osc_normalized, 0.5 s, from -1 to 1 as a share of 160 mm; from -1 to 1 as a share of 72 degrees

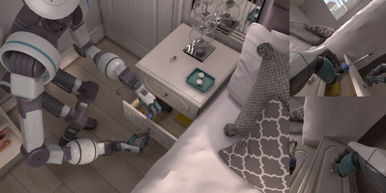R 555 -70 356, 47 88 0, 85 -46 -26, 0, tips 40 57 147, 35 66 156, 9 63 154. L 584 6 529, 34 -9 -94, -84 42 -34, 25, tips 22 -33 153, 33 -77 154, 9 -80 154. Base. Camera 793 -895 2018, -15 55 -82, 97 23 -3

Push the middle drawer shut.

[0.223, 0.439, 0.002, 0.000, 0.000, 0.000, 1.00, 0.000, 0.000, 0.000, 0.000, 0.000, 0.000, 0.000, 0.000, 0.000, 0.000, 0.000, 0.000, 0.000, 0.000, 0.000, 0.83, -0.009, 0.000, 0.000, 0.000, 0.000, 0.000, 0.000, 0.000, 0.000, 0.000, 0.000, 0.000]
